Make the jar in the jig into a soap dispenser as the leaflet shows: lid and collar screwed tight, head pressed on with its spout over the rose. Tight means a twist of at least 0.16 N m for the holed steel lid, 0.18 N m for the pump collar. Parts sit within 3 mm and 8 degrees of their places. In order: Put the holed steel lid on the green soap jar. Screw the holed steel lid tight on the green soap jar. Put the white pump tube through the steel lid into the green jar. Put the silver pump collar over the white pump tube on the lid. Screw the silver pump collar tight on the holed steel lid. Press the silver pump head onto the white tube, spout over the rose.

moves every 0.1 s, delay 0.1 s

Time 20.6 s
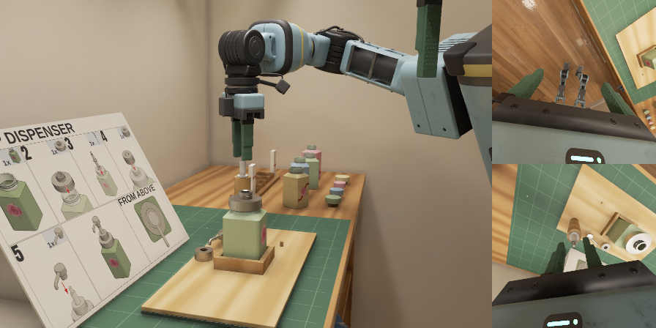C511 R497545491500600500540500409034e552488545 L555501366501600500458500591110e601474312

R501516500
R500511500
hold
hold
R500500500
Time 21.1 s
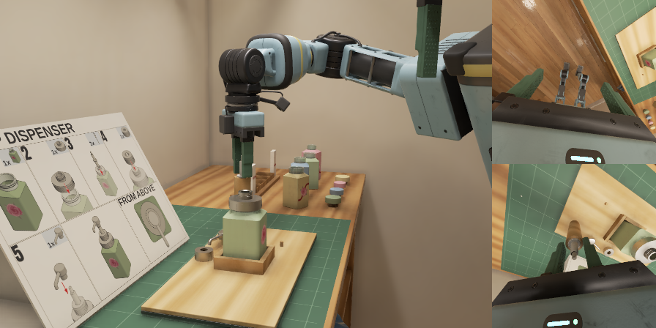C511 R497550491500600500540500409034e552490545 L555501366501600500458500591110e601474312

R500500500500500500476
hold
hold
hold
hold
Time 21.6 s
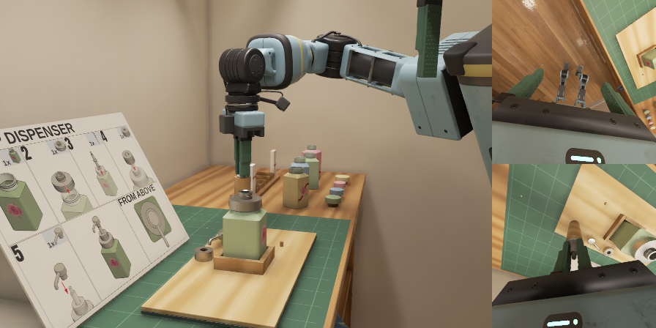C511 R497550491500600500540500409013e552490545 L555501366501600500458500591110e601474311

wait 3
R500494500
R500484500
R499470499
R499458500e501489497
R499452500
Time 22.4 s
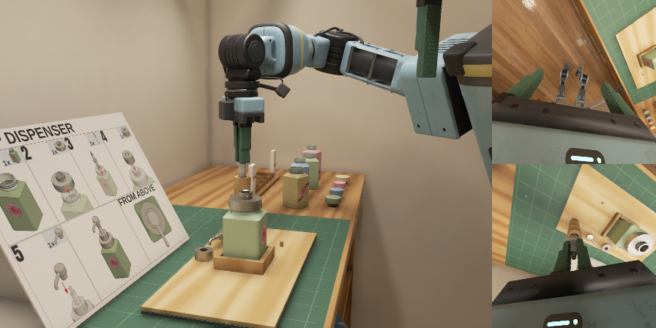C511 R497536491500600500540500409013e553487544 L555501366501600500458500591110e601474312

R500451500
R499451500
R499454498500498499500
R500464493500494499500
R500475487500489500500
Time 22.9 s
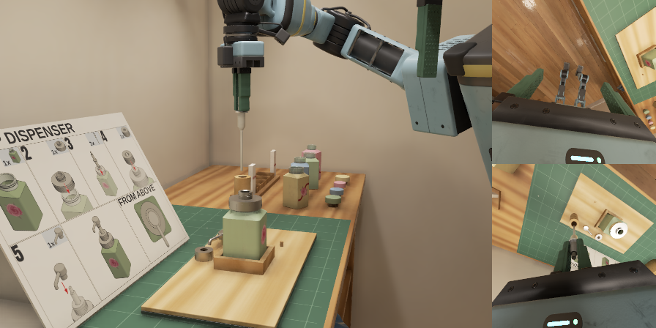C511 R497514489500600500544499410013e553475540 L555501366501600500458500591110e601474312

R500488478500481500500
R501498469500473500500
R501504459500466500500
R501506454500461500500
R502507453499461500500
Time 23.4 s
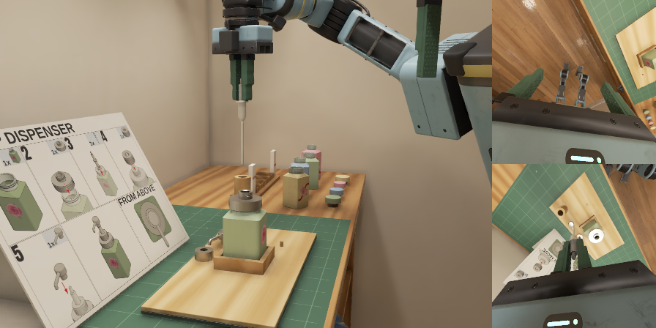C511 R498512471500600501584500446013e547467529 L555501366501600500458500591110e601474312

R502506456499463500500
R501505463499468500500e484497477
R501504471499475500500
R500503480500483500500
R500502488500490500500
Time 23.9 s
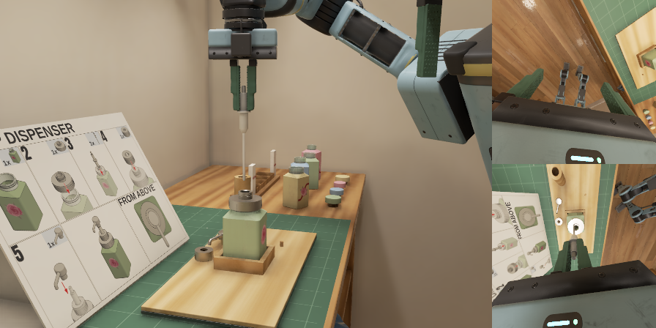C511 R499515452500600501600500497013e540465517 L555501366501600500458500591110e601474311

hold
R500500499499499500500
hold
hold
hold
R501507499
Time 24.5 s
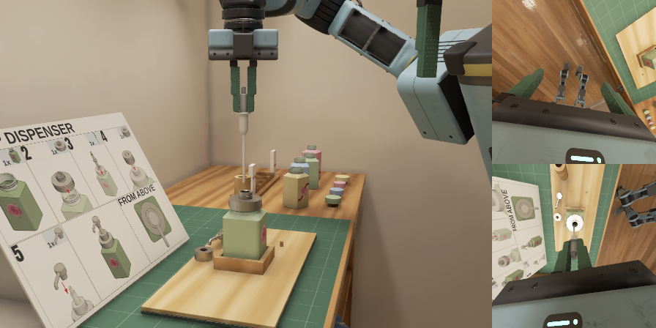C511 R499515451500600500600500501013e540465516 L555501366501600500458500591110e601474311

R502516499
R502529500
R501539500
R500542500
R500538500
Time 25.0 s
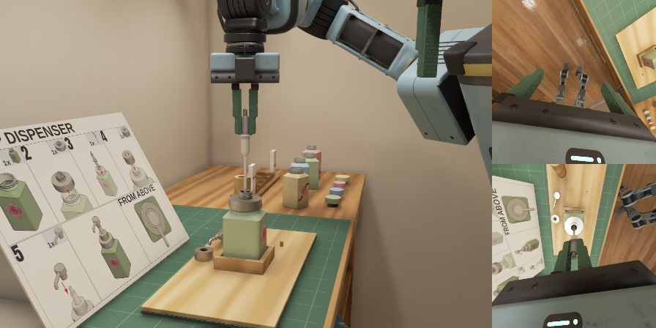C511 R499531451500600500600500501013e537470518 L555501366501600500458500591110e601474311

R501530500
R501522500
R500518499
R500517500
R500515500
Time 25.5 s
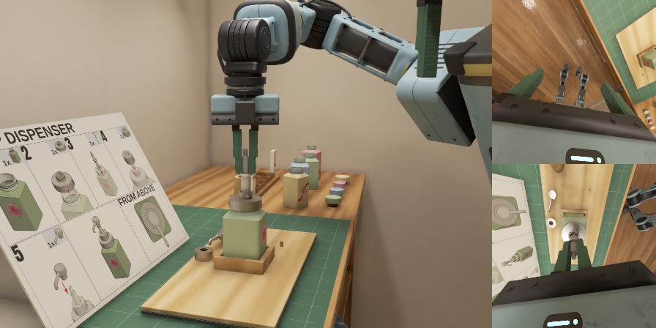C511 R499543450500600500600500500013e535474517 L555501366501600500458500591110e601474311

R500512500
R500510500
R500507500
R500503500
hold
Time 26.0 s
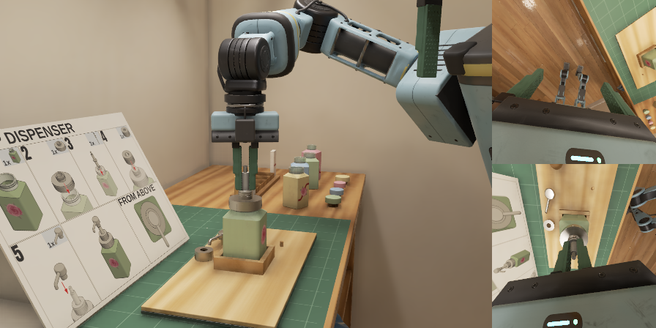C511 R499548451500600500600500500013e534475517 L555501366501600500458500591110e601474311

hold
R500501500500500500516
hold
hold
hold
R500496500500498500500
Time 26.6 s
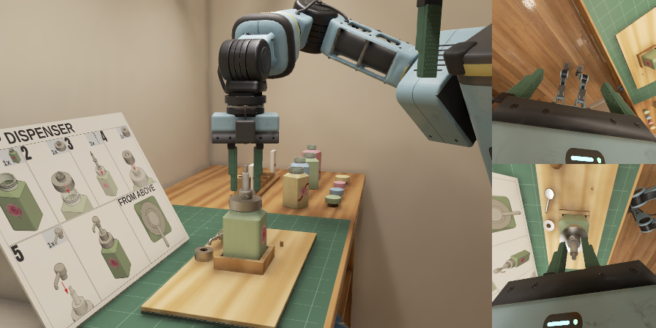C511 R499549451500600500600500500029e534475517 L555501366501600500458500591110e601474311

R500490500500494500500
R500479500500486500500
R499467500500478500500
R496466501500472500517
R493475501500468499500e500501500
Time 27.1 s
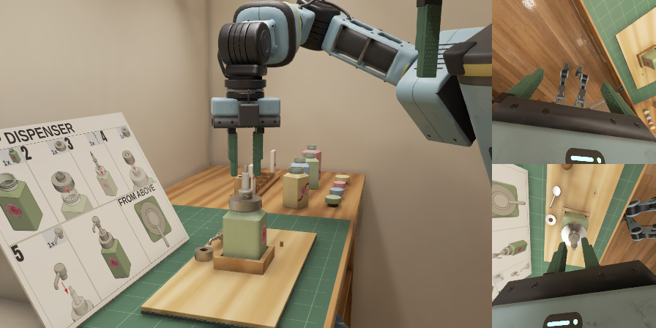C511 R499538451500600500597500526029e536472518 L555501366501600500458500591110e601474311

R488493503500466499500
R482512505500465500500
R477528506500465500500
R475540507500465500500
R475546507500468500500
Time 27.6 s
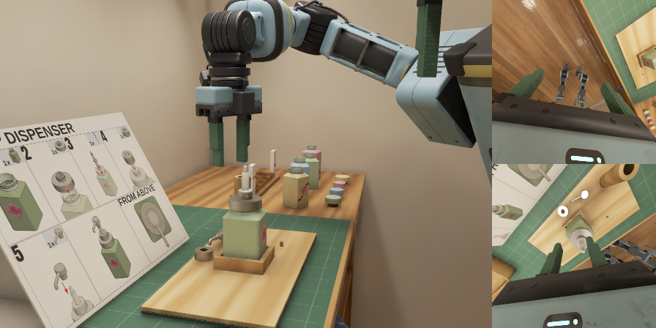C511 R490542453501600500562499579046e532479516 L555501366501600500458500591110e601474312

R478549506500473500500
R484549504499479500500
R490547503499486501500
R495538502500493501500
R498525501500497501500
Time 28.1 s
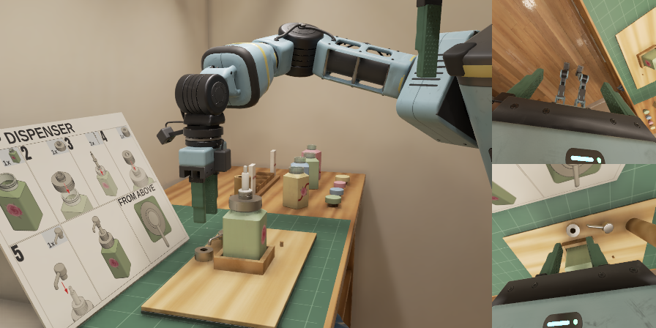C511 R481567455501600500526500597046e526490513 L555501366501600500458500591110e601474312

R500513500
R500505500500500500500
R500501500
hold
hold
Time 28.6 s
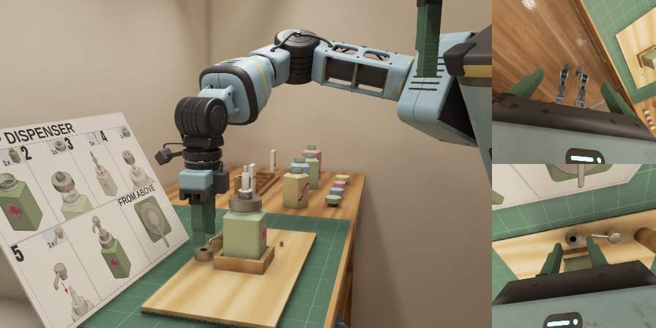C511 R480572455500600500524500597046e526491512 L555501366501600500458500591110e601474312

hold
R500506500
R500512499
R499515499
R499515500
R500513500
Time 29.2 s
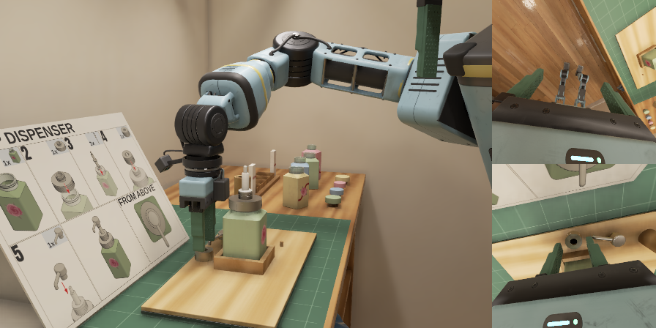C511 R480578455500600500524500597046e525494511 L555501366501600500458500591110e601474312

R501510500
R501506500
R500502500
hold
R500500500500500500475
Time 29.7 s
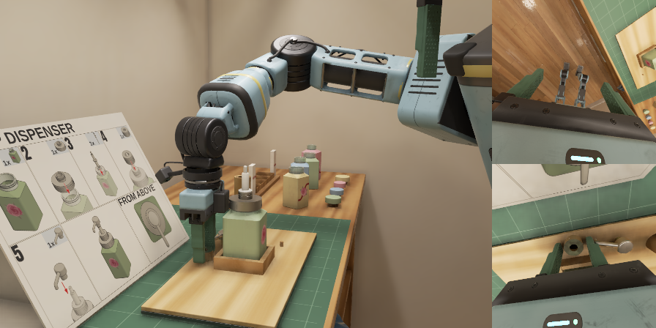C511 R480581455500600500524500597046e524495510 L555501366501600500458500591110e601474312

hold
hold
hold
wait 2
R500492500500497500500
R500483500500492500500
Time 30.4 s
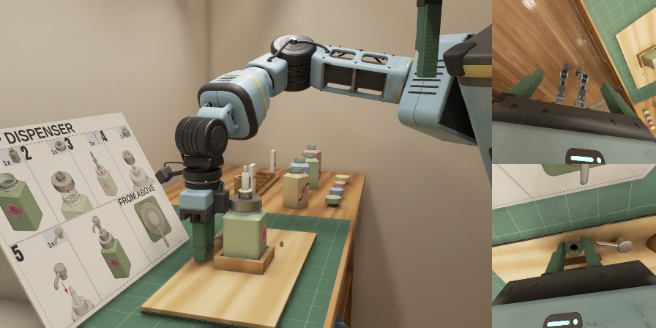C511 R480581455500600500524500597033e524494511 L555501366501600500458500591110e601474312

R499468500500486500500e505492508
R500456500500481500500
R499448500500478500500
R500447499500476499500
R503446498500475499500
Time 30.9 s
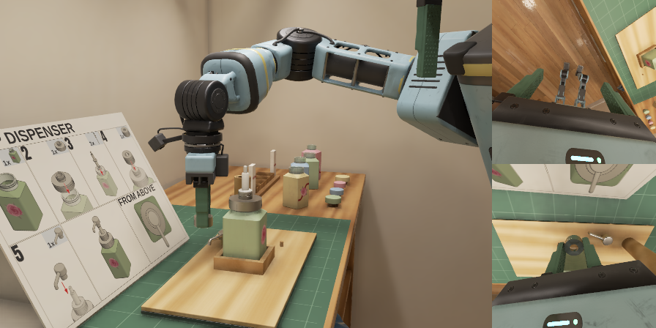C511 R480559455500600500492500600033e528487514 L555501366501600500458500591110e601474311

R510448497500474499500
R521454495500474500500
R530462492500474500500
R534474491500476500500
R532486491500480499500
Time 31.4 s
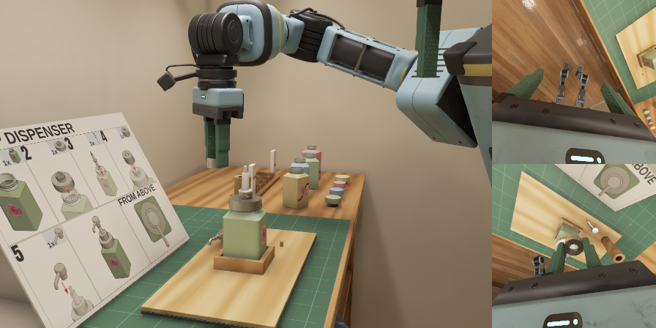C511 R491535452499600500446500584033e533479518 L555501366501600500458500591110e601474311

R522497494500485499500
R511504497500490499500
R504505499
hold
hold
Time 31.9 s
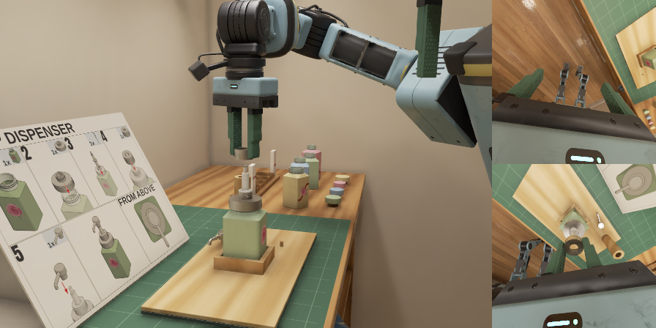C511 R499534450500600500430500571033e534479520 L555501366501600500458500591110e601474311

hold
hold
R500506500
R501512501
R501516501
R500518500e497510502
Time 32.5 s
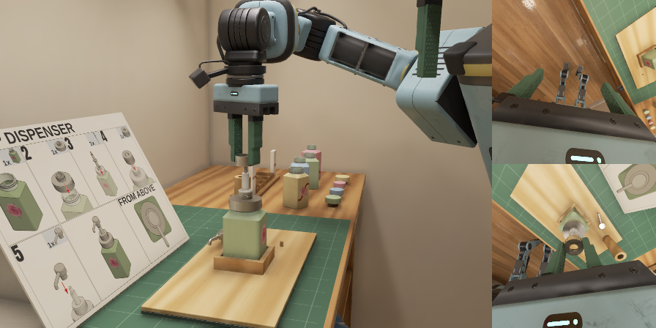C511 R499539450500600500430500571033e533480520 L555501366501600500458500591110e601474311

R500519500
R500519500
R500515500
R500512500
R500509500
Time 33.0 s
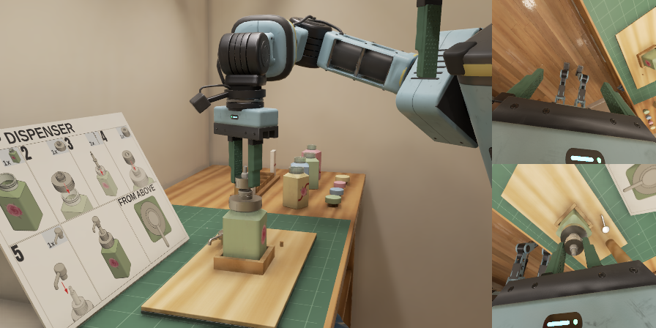C511 R499548450500600500430500571033e532484520 L555501366501600500458500591110e601474311

R500507500
R500504500
hold
hold
hold
R499501500500515500500
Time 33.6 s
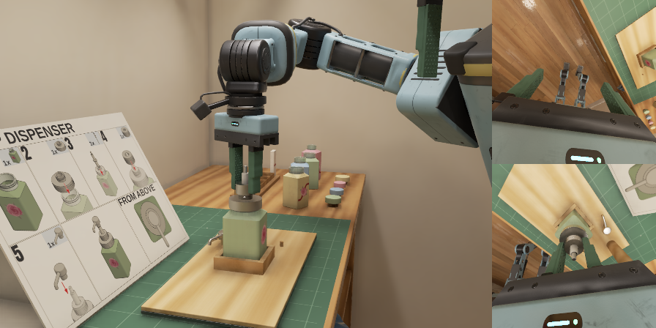C511 R499549450500600500430500571033e532484520 L555501366501600500458500591110e601474311

R500501500500531500500
R500501500500544501500
R500501500500552501500
R500501500500556500500e501496499
R500501500500556500500
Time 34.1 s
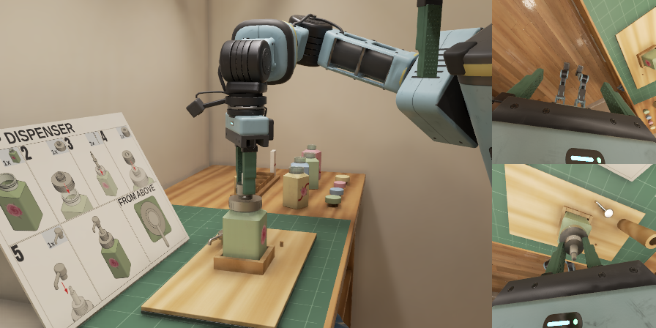C511 R499549450500600500494500600033e532482520 L555501366501600500458500591110e601474311

R500502500500556500500
R500502500500556500500
R500502500500556500500e501496498
R500502500501556500500
R500502500501556500500
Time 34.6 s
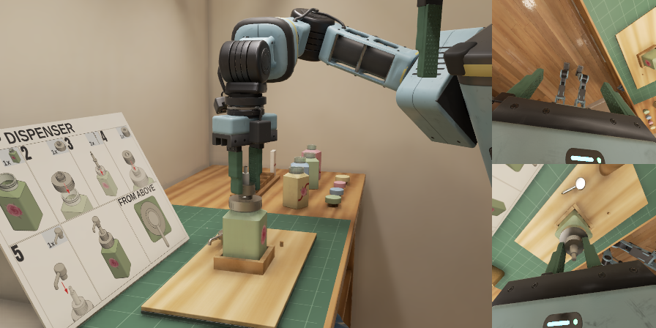C511 R499549450500600500584500554033e533479518 L555501366501600500458500591110e601474312

R500502500500557500500
R500502500500557500500
R500502500501556500500
R500502500501556500500e501493496
R501502500501556500500
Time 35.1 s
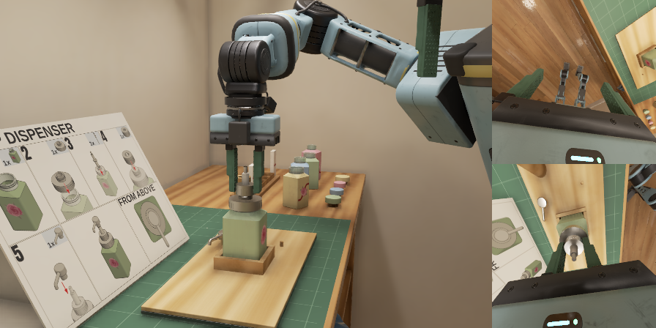C511 R499549450500600500583500444033e534474516 L555501366501600500458500591110e601474312

R501502500500556500500
R501502500500556500500
R500502499501556500500
R500502499501556500500
R501503499501557500500
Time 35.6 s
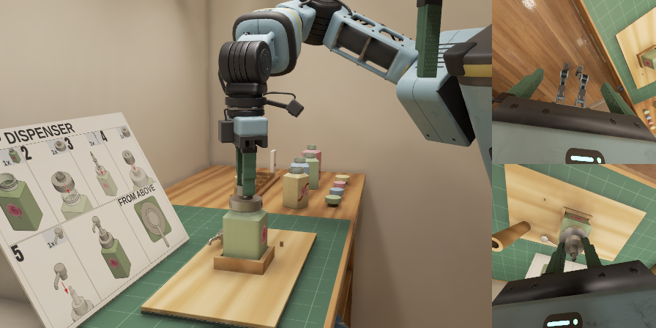C511 R499549450500600500503500400032e536468513 L555501366501600500458500591110e601474312

R501503500500556500500
R501503500500556500500
R501503499500556500500
R501503499501556500500
R501503499501555499500
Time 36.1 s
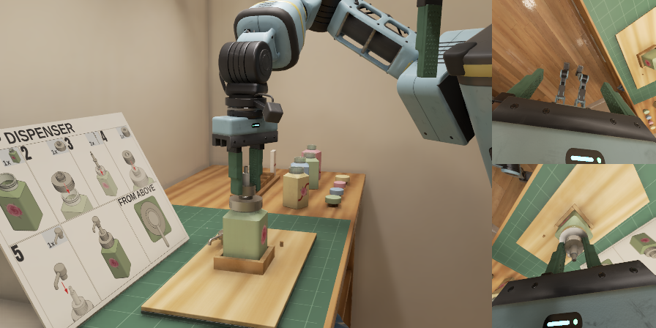C511 R499550451499600500414499448032e538461508 L555501366501600500458500591110e601474312

R501503499500548499500e499499497
R501503499500535500514e496510508
R501503500500507500511
R500502500500478500500
R500499499499458500500
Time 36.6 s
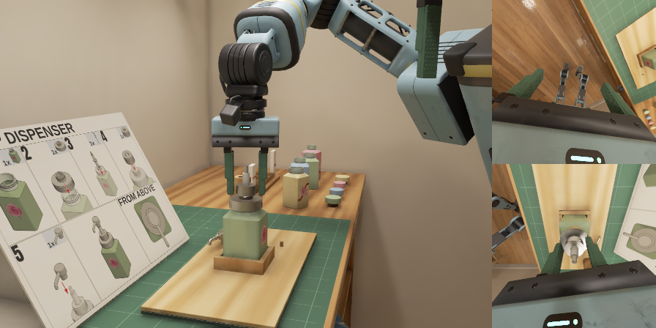C511 R499550450500600500400500498043e537463509 L555501366501600500458500591110e601474312

R500500500499448499500
R500500501500445499500
R499500501500445500500
R500500500499444500500
R500500500499444500500e496514508
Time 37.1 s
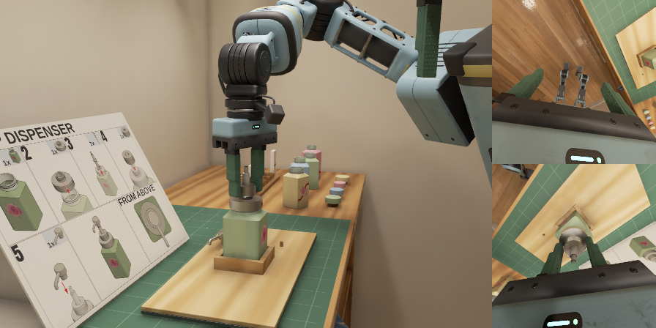C511 R499550450500600500446500416043e535470514 L555501366501600500458500591110e601474312

R500500500500445500500
R499500500500445500500
R500500500500444500500
R500500500500444500500
R500500500500445499500e497511504
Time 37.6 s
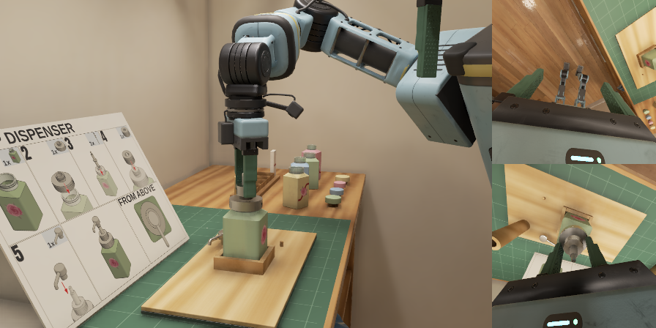C511 R499550450500600500555500417043e534475517 L555501366501600500458500591110e601474311

R500500500500445499500
R500500501500444500500
R500500500499444500500
R500500500500445500500
R499500500500445500500
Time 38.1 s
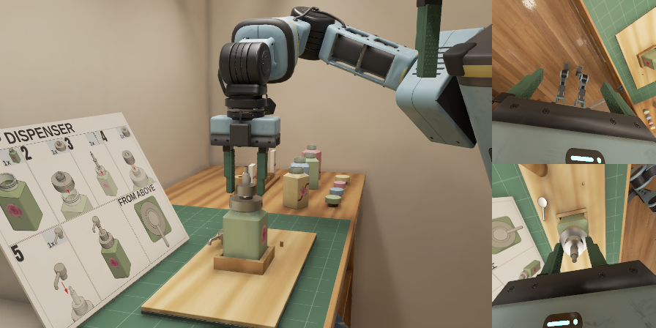C511 R499550450500600500600500496043e533480519 L555501366501600500458500591110e601474312

R500500500500444500500e498509503
R500500500500444499500
R500500500500444499500
R500500500500445500500
R500500501499445500500
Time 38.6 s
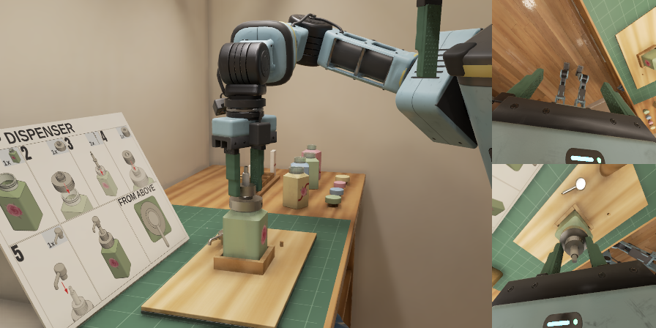C511 R499550450500600500553500585043e532483519 L555501366501600500458500591110e601474312

R500500500499444500500e499508503
R500500500500444500500
R500500500500446500500
R500500500500453500500
R500500500500463500477
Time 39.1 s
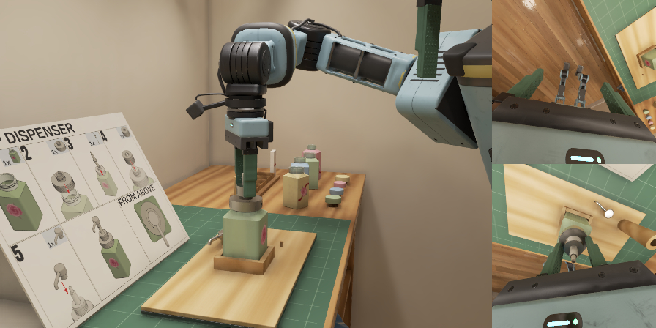C511 R499550450500600500456500590043e532485520 L555501366501600500458500591110e601474312

R500500500500478500500
hold
hold
hold
hold
R500500500500515500500e499503500
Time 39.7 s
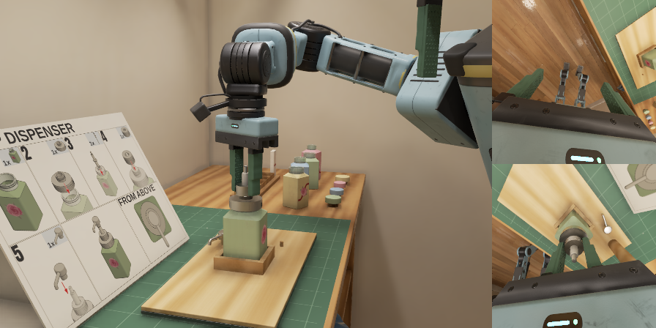C511 R499550450500600500433500575033e532486520 L555501366501600500458500591110e601474312

R500500500500531500500
R500500500500544500500
R500500500500552500500
R500500500500555500500
R500500500500555500500
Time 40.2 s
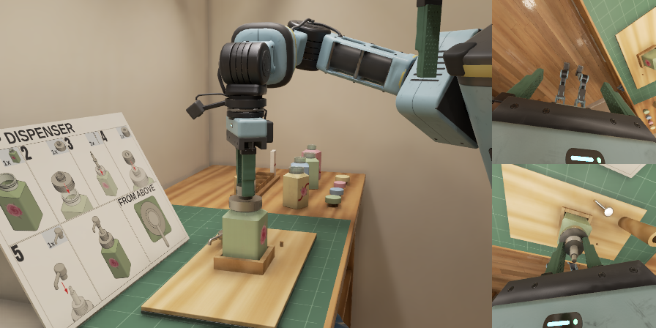C511 R499550450500600500499500600033e532484520 L555501366501600500458500591110e601474312

R500500500500556500500e500497498
R500500500500556501500
R500500500500556501500
R500501499500555500500
R500501499500555500500
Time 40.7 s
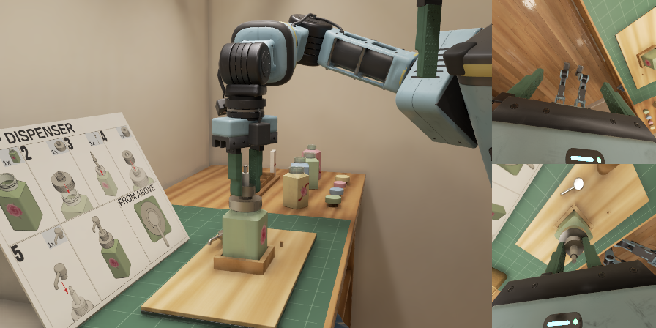C511 R499550451500600500586500551033e532481519 L555501366501600500458500591110e601474312

R500501499500556500500e501496499
R500501500500556500500
R500501500500556500500
R500501499501556501500
R500501499501555500500
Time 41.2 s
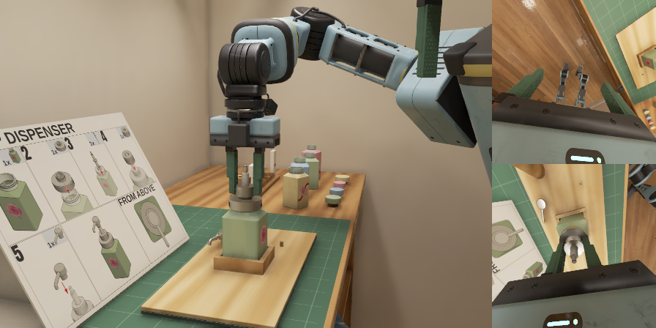C511 R499550450500600500587500451033e533477518 L555501366501600500458500591110e601474311

R500501500500555500500e501494497
R500501500500556500500
R501501500500556500500
R501501499501556500500
R500501499501555500500
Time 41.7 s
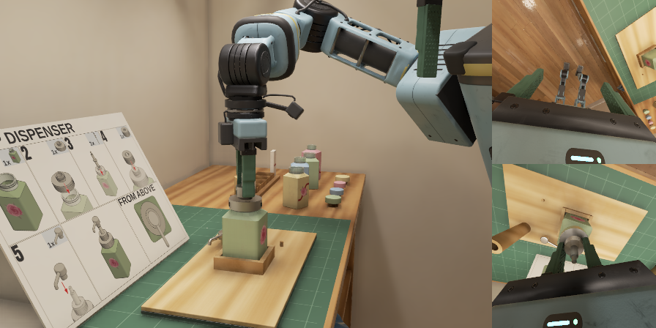C511 R499550450500600500501500400033e534473515 L555501366501600500458500591110e601474311

R500501500501555500500
R500501500500556500500e502493495
R501501500501556500500
R501502500501556500500
R501502500501554500500
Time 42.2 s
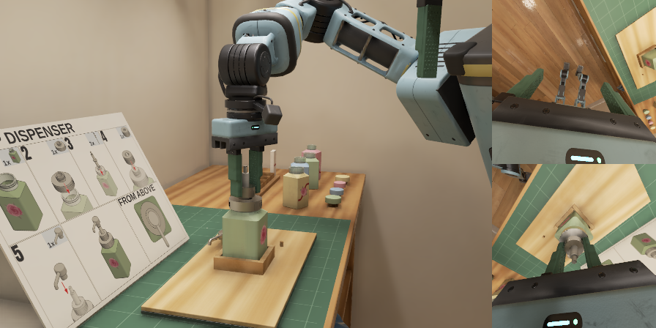C511 R499550450500600500414500449033e536467512 L555501366501600500458500591110e601474311

R501502500501547499500
R501501500501535499515
R501501500500507499510
R501501500500478500500
R500500500500457500500
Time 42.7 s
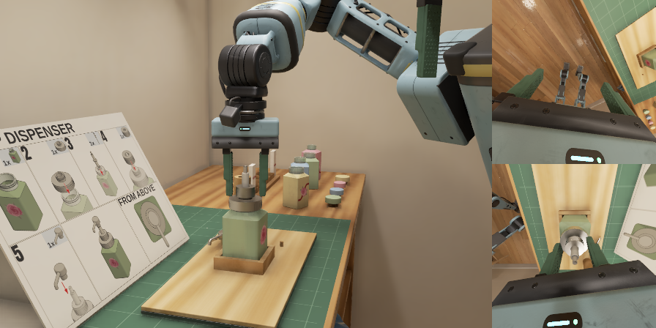C511 R499551450500600500400500497043e537465510 L555501366501600500458500591110e601474311

R499500500500446500500
R499500500499442499500
R500500500499442499500
R500499500500442500500
R500500500500441500500
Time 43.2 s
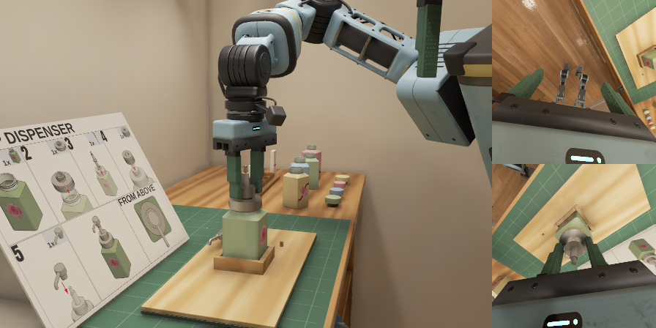C511 R499551450500600500450500414043e535471514 L555501366501600500458500591110e601474311

R500500500499441500500
R500500501499442500500e497513507
R499500501500442500500
R500501500500442500500
R500500499500442500500
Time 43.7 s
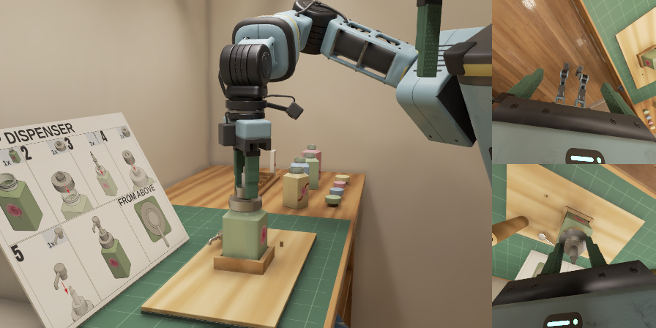C511 R499551451500600500554500416043e533477517 L555501366501600500458500591110e601474311

R500500500500442499500
R500500501500441499500e498510504
R500500501500441500500
R499500500500442500500
R500500499500442500500
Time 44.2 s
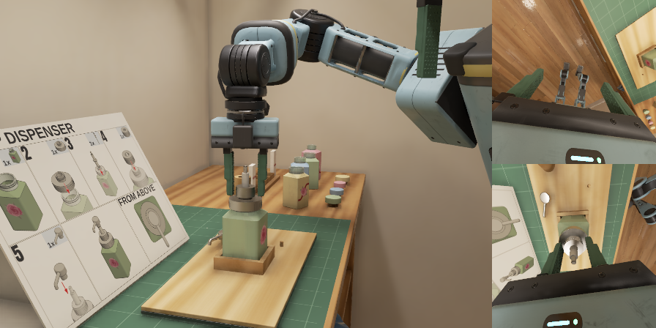C511 R499551450500600500599500511043e532481519 L555501366501600500458500591110e601474312

R500500500500442500500e499508504
R500500501499441500500
R500500501500442499500
R500500500500442499500
R500500499500442500500
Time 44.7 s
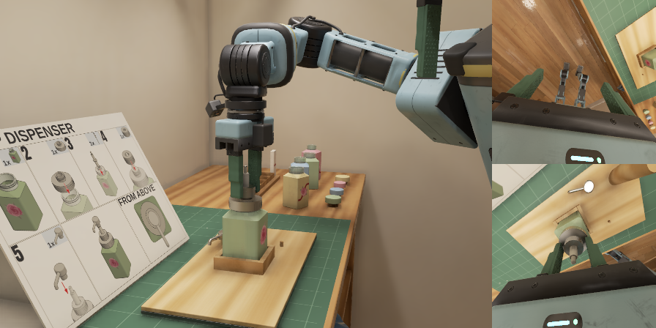C511 R499551451500600500536500593043e532484520 L555501366501600500458500591110e601474312

R500500500499441500500e499508503
R500500500500441500500
R499500501500443500500
R500500500500451500500
R500500500500462499477
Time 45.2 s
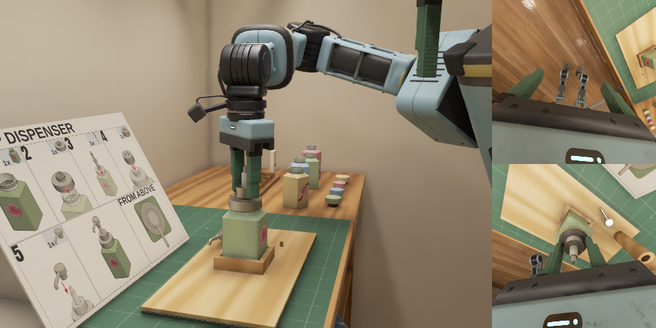C511 R499551450500600500429500571043e531486521 L555501366501600500458500591110e601474312

R500500500500479499500e499505501
R500500500500493500500
hold
hold
hold
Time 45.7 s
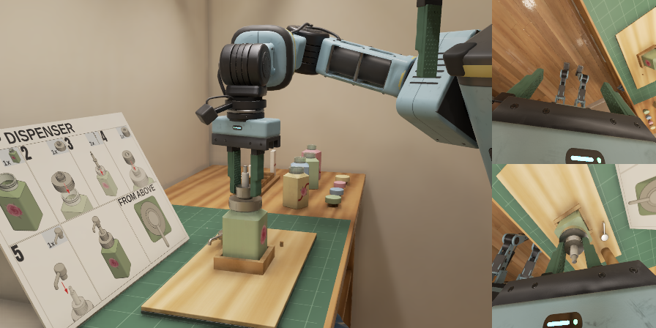C511 R499551450500600500417500556032e531487521 L555501366501600500458500591110e601474312

R500501500500515500500
R500501500500531500500
R500501500500544500500
R500501500500552500500
R500501500500555501500
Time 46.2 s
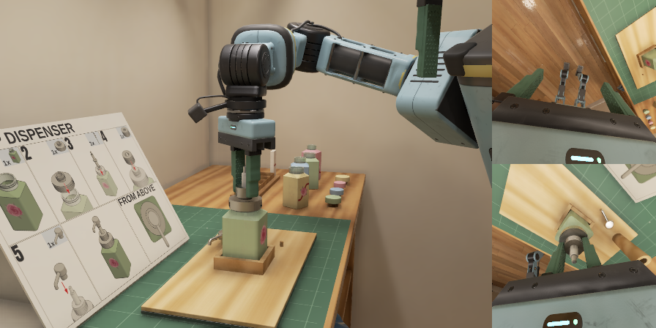C511 R499551450500600500464500593032e531485520 L555501366501600500458500591110e601474312

R500501500500555501500e501498501
R500501500500555500500
R500501500500556500500
R500501500501556500500
R500501500501556500500
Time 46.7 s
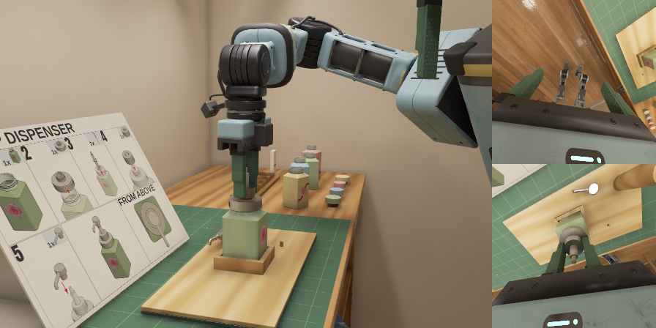C511 R499551450500600500563500578032e532483520 L555501366501600500458500591110e601474312

R500501500501556500500e500497498
R500501500501555500500
R500501500501555500500
R500501500501556500500
R500501500501556500500
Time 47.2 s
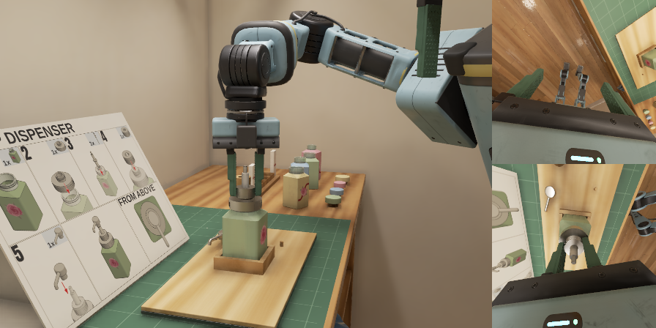C511 R499551450500600500599500485032e533480519 L555501366501600500458500591110e601474312

R500501500500553500500
R500501500500540500500
R500501500500526500500
R500501500500520500500e500500500
R500501500501519500500
